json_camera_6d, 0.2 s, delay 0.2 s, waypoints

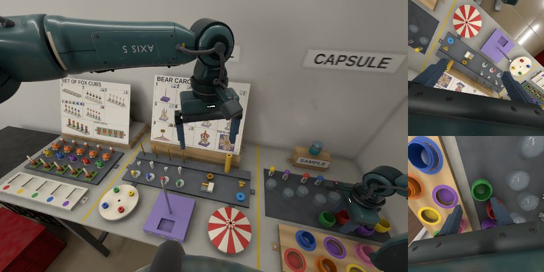R 446 271 552, 0 77 64, 24 -62 75, 57. L 10 11 404, 0 77 64, -98 11 -13, 110. Base. Head -10 40. Camera 629, 0 -77 -64
{"right": {"position": [0.446, 0.271, 0.552], "rotation": [-0.970, -0.151, 0.189, 0.242, -0.617, 0.748], "gripper": 0.057}, "left": {"position": [0.010, 0.011, 0.404], "rotation": [0.173, 0.633, -0.754, -0.985, 0.111, -0.133], "gripper": 0.110}, "base": [0.000, 0.000, 0.000], "head": [-0.174, 0.698]}

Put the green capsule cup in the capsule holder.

{"right": {"position": [0.436, 0.267, 0.569], "rotation": [-0.970, -0.153, 0.190, 0.244, -0.620, 0.746], "gripper": 0.057}, "left": {"position": [0.010, 0.011, 0.404], "rotation": [0.174, 0.633, -0.754, -0.985, 0.112, -0.133], "gripper": 0.110}, "base": [-0.001, 0.000, 0.000], "head": [-0.176, 0.698]}
